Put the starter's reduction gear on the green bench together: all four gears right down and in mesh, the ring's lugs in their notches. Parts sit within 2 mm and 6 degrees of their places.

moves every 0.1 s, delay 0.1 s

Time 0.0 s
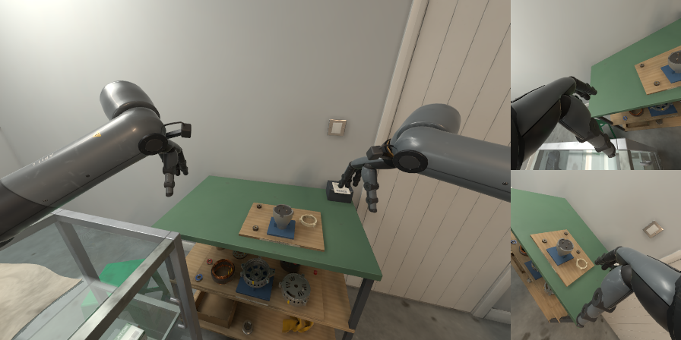C524 R569565356500600500487500599096t517487622i529606624m506607625r482607621e622536257 L448555359500600500513501401096t517513622i529394623m506393625r482393621e394553279

hold
B504500498
B513500492
B527500483
B539499474
R501503506 B550498467
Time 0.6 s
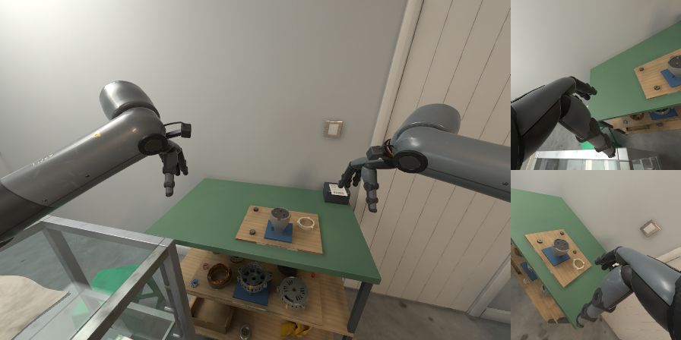C524 R569564356500600501487499599096t517487622i529606624m506607625r482607621e622537258 L448555360500600501513501401096t517513622i529394623m506393625r482393621e394553278

L502502505 B557498463
R502501501 B561498462
B562498461
L500500499 B561498462
B556498465
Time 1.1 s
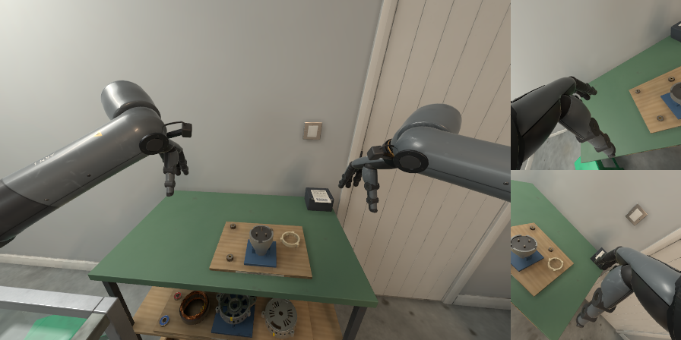C524 R570565356500600500487500599096t517487622i529606624m506607625r482607621e622536255 L448555360500600500513500401096t517513622i529394623m506393625r482393621e394553275

B547498471
B536499478
L500497495 B524499487
R498497495 L498497494 B511500495
R498497496
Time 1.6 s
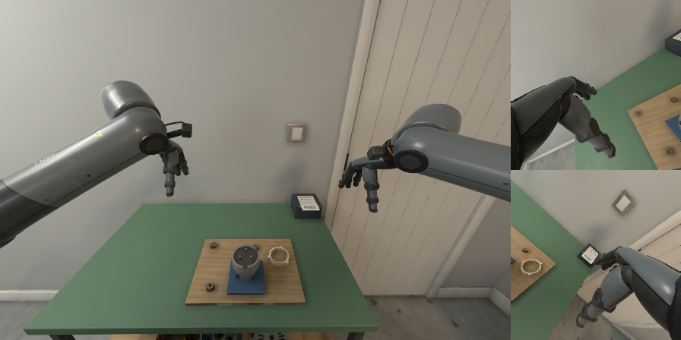C524 R570565355500600499487501599096t517487622i529606623m506607625r482607621e622536256 L448556359500600500513500401096t517513622i529394623m506393625r482393621e394553278

hold
hold
hold
hold
hold
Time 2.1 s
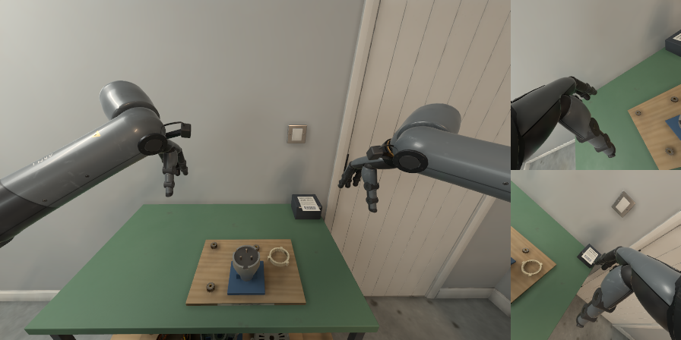C524 R569565356500600500487500599096t517487622i529606623m506607625r482607621e622536257 L447555359500600500513500401096t517513622i529394623m506393625r482393621e394553279

hold
hold
Rm500495500r500499500
Rm500471496r502482501
Rm500447478r504452490
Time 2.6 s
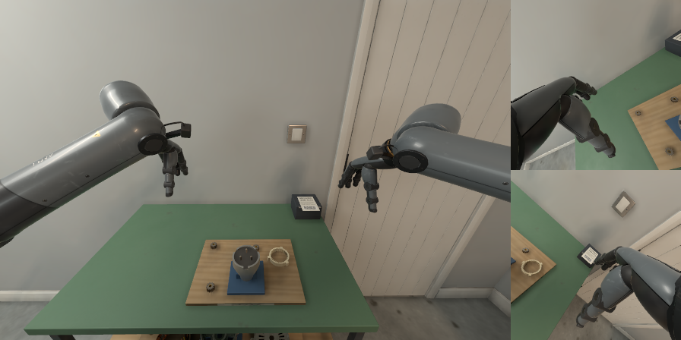C524 R569565356500600500487500599096t517487622i529606623m506604625r482606621e622536257 L447555359500600500513500401096t517513622i529394623m506393625r482393621e394553279

Ri500499500m500446461r505437462
Rm500467456r503455450
Rm500488471r501481461
Rm500497487r500497479 L499500500
R499500500m500499496r500500492
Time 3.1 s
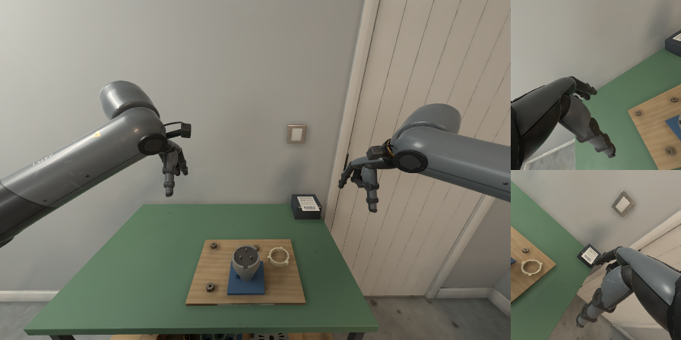C524 R569565356500600500487500599071t517487622i529605624m506545577r487541573e622536257 L447555359500600500513500401096t517513622i529394623m506393625r482393621e394553279

R498500501t500502501i499494502r500500495
R489500504500498500500t500507502i499487502
R477500508500497500500t500511502i499484501
R464501513500495500500t500510501
R453501516500494500500t500512500i499491499
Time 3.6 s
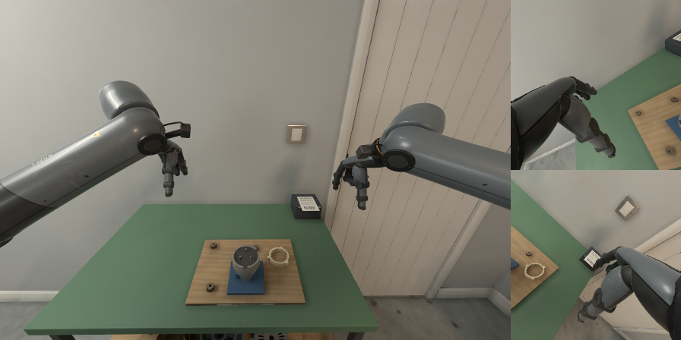C524 R563565358500600500484500599055t517495624i528590625m506544575r487540567e622541264 L447555359500600501513501401096t517513622i529394623m506393625r482393621e394553279

R447501518500493500500t500510500i499489500
R446500518500493500500t500511500i499488500
R447500517500493500500t500511500i499488500
R448500517501493500500t500510500i500495500e467505538
R450507517501492500500t500509500i500495500
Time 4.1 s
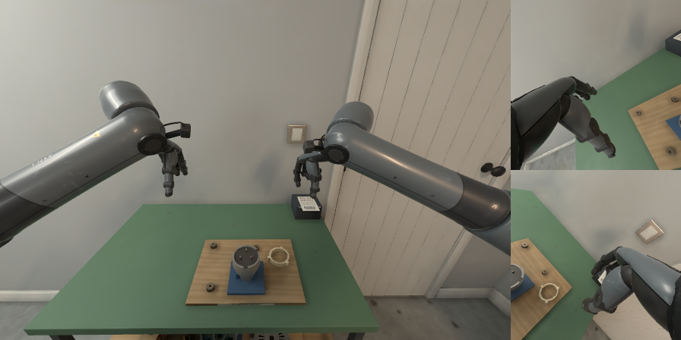C524 R535565367500600499472501596031t517511624i526574625m506544575r487540567e609554290 L447555359500600500513501401096t517513622i529394623m506393625r482393621e394553279

R454517515501492500500t500508500 L501500500
R464532512501492500500t500499499i500495499
R475545509501492501500t501511498i499485497m500500498r500500498
R483552507500493501500t500503500i500501500m500500499r500499500
R487554505500493501500t500511499i499494499m500500499r500500499
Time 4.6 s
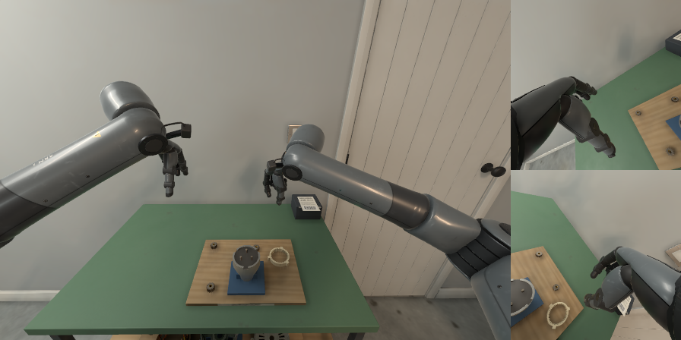C524 R515580374500600500458500591016t517522623i525564623m506544574r487540566e596560302 L448556359500600500513500401096t517513622i529394623m506393625r482393621e394553279

R487554505501493500500t499498501i501508502m500500501r500500501e498521499
R486554505501493500500
R485553505500493501500 L499500499
R486553504500493501500i500502500
R487551504500493500500
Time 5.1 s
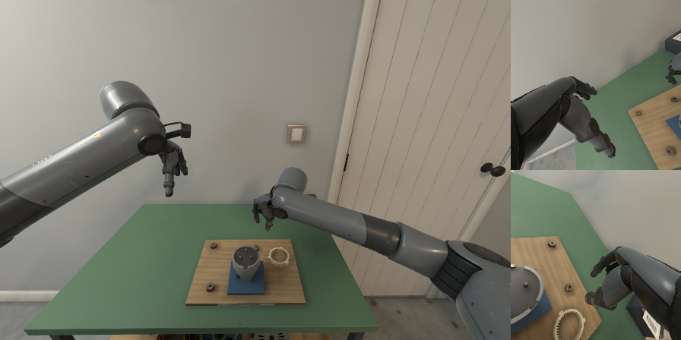C524 R507609377500600499446501584019t517522624i526571625m506544575r487540567e593572303 L447556359500600500513501401096t517513622i529394623m506393625r482393621e394553279

R488547504501493500500
R491537503501495500500
R496527501
R499514500
R500505499
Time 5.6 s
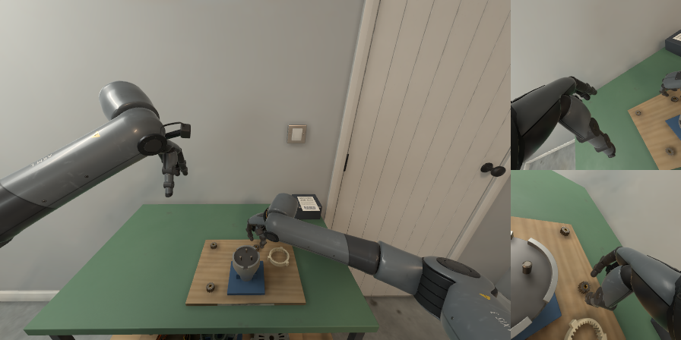C524 R503629378501600500439501579019t516522624i526571625m506544575r487540567e588582302 L447556359500600500513500401096t517513622i529394623m506393625r482393621e394553279

R500500500
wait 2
R499504498
R499509496500501500500
R499511497
R500509499
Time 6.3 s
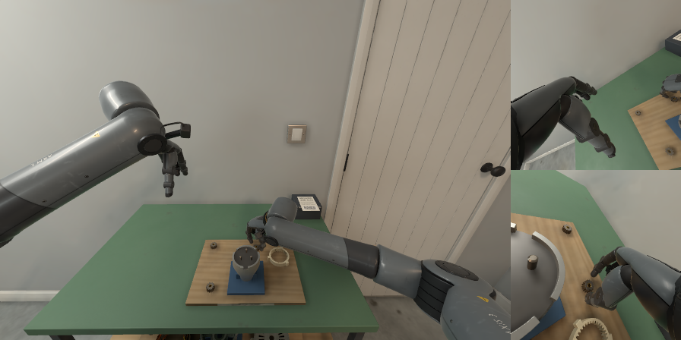C524 R502631377500600500440500580019t516522624i526571625m506544575r487540567e588584302 L447556359500600500513500401096t517513622i529394623m506393625r482393621e394553279

R500506500
hold
hold
Rt501504500i500497500
Rt500506500i499495500
hold
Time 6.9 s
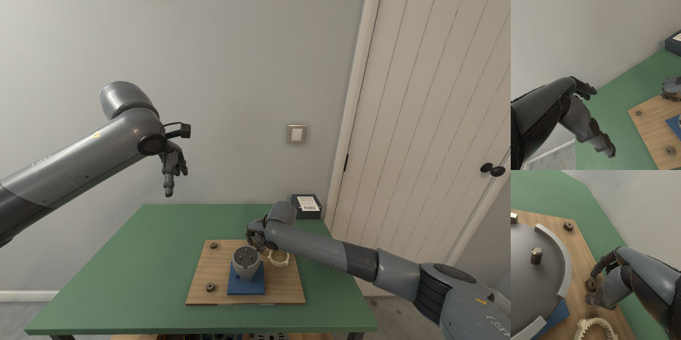C524 R502634377500600500440500580018t517523624i526570625m506544575r487540567e588585302 L447556359500600500513501401096t517513622i529394623m506393625r482393621e394553279

Rt500506500i499495500
Rt500505500i499495500
Rt500506500i499495500
Rt501503499i500497499
Rt501507498i499493498m500500499r500500499
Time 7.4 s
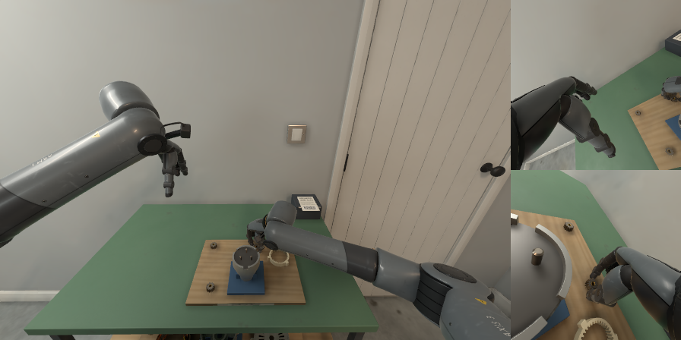C524 R502633377500600500440500580010t516528624i525565626m506544575r487540567e588585302 L447556359500600500513501401096t517513622i529394623m506393625r482393621e394553279

Rt502512496i499488496m500500497r500500497
Rt502514496i499487496
Rt502514496i499486495m500500497r500500497
Rt502513497m500500497r500500497
Rm500500497r500500497
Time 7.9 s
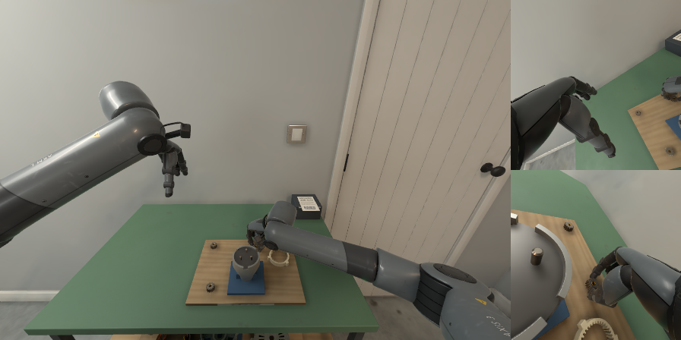C524 R502634377500600500440500580008t515530623i525564625m506544571r487540563e588585302 L447556359500600500513500401096t517513622i529394623m506393625r482393621e394553279

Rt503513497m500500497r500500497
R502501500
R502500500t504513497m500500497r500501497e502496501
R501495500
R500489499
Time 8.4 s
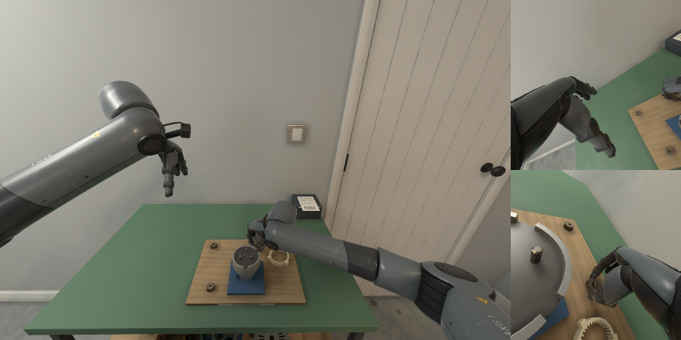C524 R502633377500600500440500580008t515529624i525563625m506544567r487541559e588584302 L447555359500600500513501401096t517513622i529394623m506393625r482393621e394553279

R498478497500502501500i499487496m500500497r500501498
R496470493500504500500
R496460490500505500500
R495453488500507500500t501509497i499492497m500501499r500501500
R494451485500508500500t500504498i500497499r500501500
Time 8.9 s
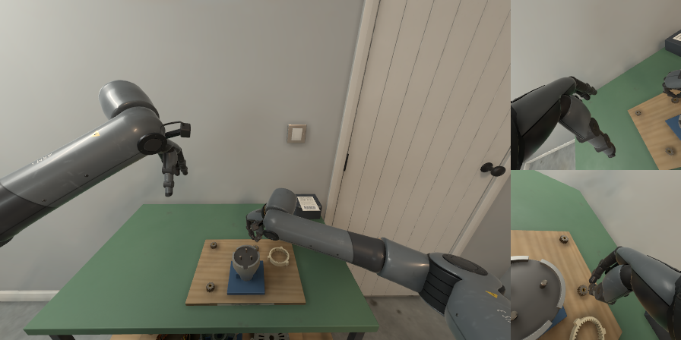C524 R501618374500600500445500584000t518540621i524552621m506544564r487542556e590580303 L447555359500600500513500401096t517513622i529394623m506393625r482393621e394553279

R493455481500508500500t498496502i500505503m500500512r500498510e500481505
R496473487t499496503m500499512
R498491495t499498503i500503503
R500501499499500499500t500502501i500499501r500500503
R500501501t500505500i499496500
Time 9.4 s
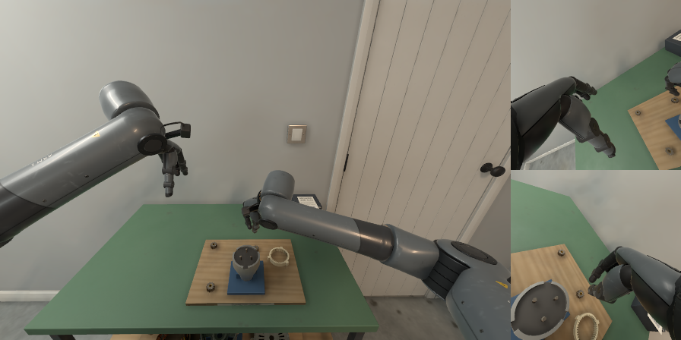C524 R499603368500600501453499588000t517537624i524557625m506544575r487540566e590573304 L447555359500600500513501401096t517513622i529394623m506393625r482393621e394553279

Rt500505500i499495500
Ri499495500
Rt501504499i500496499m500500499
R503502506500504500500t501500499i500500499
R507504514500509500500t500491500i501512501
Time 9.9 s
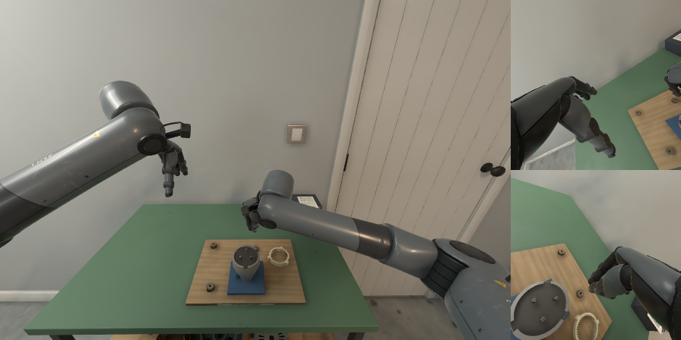C524 R499604368500600500453500588000t516541624i524552625m506544575r487540567e590573305 L447555359500600500513501401096t517513622i529394623m506393625r482393621e394553279

R507508515500513500500t500483500i502518501m500500501
R505512511500514500500t500482500i502516500m500500501
R504519507501515500500
R503525504501516500500
R502529503500517500500
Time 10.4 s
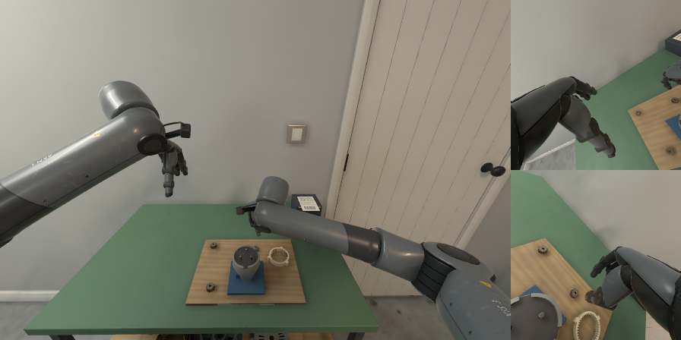C524 R502611374500600500477500597017t517523624i526570625m506544575r487540567e587576305 L447555359500600500513500401096t517513622i529394623m506393625r482393621e394553279

R501530502500517500500
R500527502500516500500
R501523502500514500500
R501519501501511500500
R500518500501507500500e495505500
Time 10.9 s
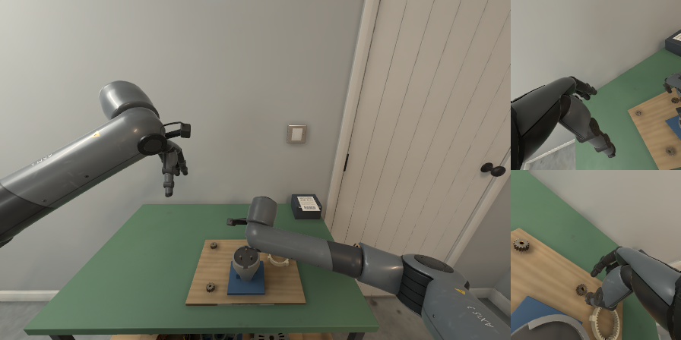C524 R502624376500600500505500600019t517522623i526571625m506544575r487540567e581583305 L447555359500600500513500401096t517513622i529394623m506393625r482393621e394553279

R501513500
hold
hold
hold
hold
R499505499
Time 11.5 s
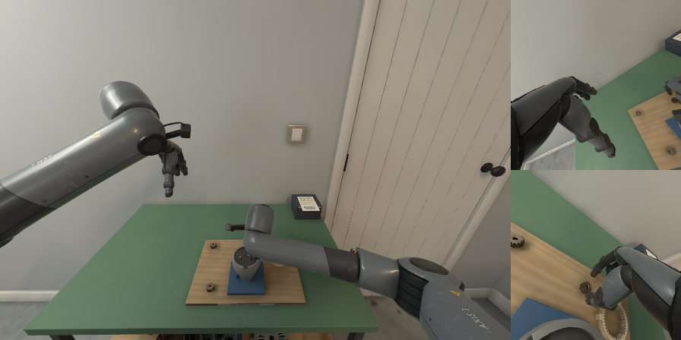C524 R503629376500600500510500600019t517522623i526571625m506544575r487540567e580585305 L447556359500600500513500401096t517513622i529394623m506393625r482393621e394553279

R499510498
R499512498
R500510499
R500507500
hold
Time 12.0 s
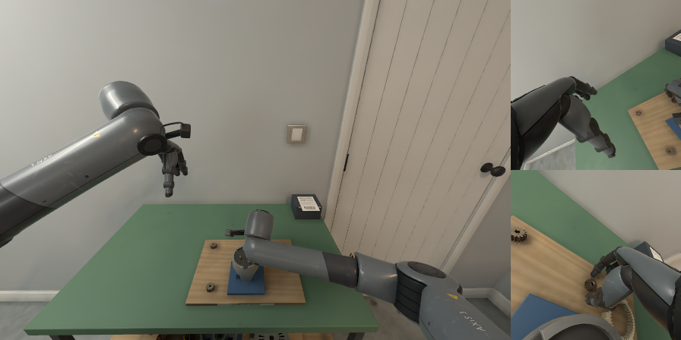C524 R502634375500600500509500600019t517522623i526571625m506544575r487540567e580587304 L447556359500600500513500401096t517513622i529394623m506393625r482393621e394553279

hold
Rt500503500i500497500
Rt500505500i499495500
hold
Rt500505500i499494500
Rt500504500i499494500
Rt500504500i499494500
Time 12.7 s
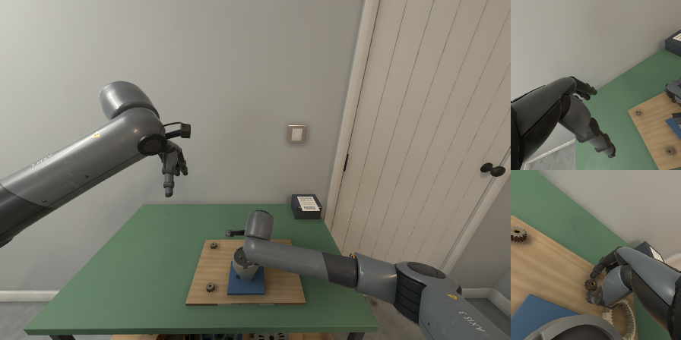C524 R502633375499600501509499600013t517525624i525566625m506544575r487540567e580587305 L447556359500600500513501401096t517513622i529394623m506393625r482393621e394553279

Rt501500500i500497499
Rt501505499i500493498m500500499r500500499
Rt501510497i499489496m500500497r500500497
Rt501514496i499487495
Rm500500497r500500497
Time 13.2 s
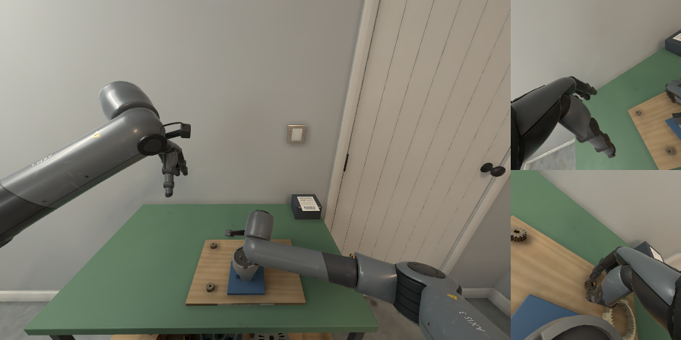C524 R502633375499600501509499600010t516527624i525563625m506544574r487540565e580587305 L447556359500600500513501401096t517513622i529394623m506393625r482393621e394553279

Rt502513497i499487496m500500497r500500497
Rm500500497r500500497
R501501500m500500497r500500497
hold
R501500500t503513497m500500497r500501497
